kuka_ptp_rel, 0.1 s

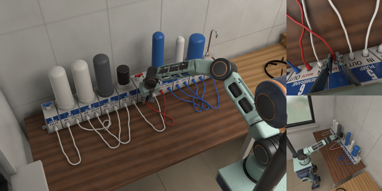R joints 2 68 44 69 -65 49 55, 698 221 52, 31 0 -95, -1 100 0, 14. Torso joints 406. Base. Camera -321 665 1298, 62 -26 -74, -40 -92 -1

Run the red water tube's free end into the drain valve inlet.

PTP_REL {A1 -0.11, A2 0.28, A3 0.06, A4 -0.68, A5 0.17, A6 0.22, A7 -0.47}
GRIP(0.0)
